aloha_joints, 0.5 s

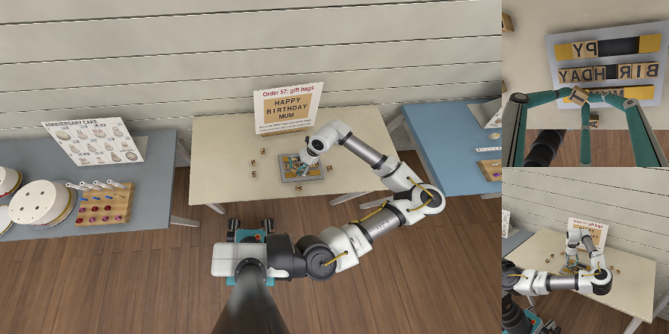R joints 111 67 -102 115 -78 88 -14, 428 -242 68, -6 9 -99, -48 -87 -5, 22, tips 0 -34 200, 8 5 200, -8 5 200. Torso joints 282. Base. Camera 114 -8 921, 36 1 -93, 1 -100 0
[1.940, 1.170, -1.781, 1.999, -1.362, 1.544, -0.250, 0.13, 0.000, -0.034, 0.200, 0.008, 0.005, 0.200, -0.008, 0.005, 0.200, 0.282, 0.000, 0.000, 0.000]

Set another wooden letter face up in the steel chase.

[1.925, 1.232, -1.796, 1.883, -1.367, 1.532, 0.439, 0.05, 0.000, -0.028, 0.199, 0.005, 0.000, 0.198, -0.005, 0.000, 0.199, 0.283, 0.000, 0.000, 0.000]
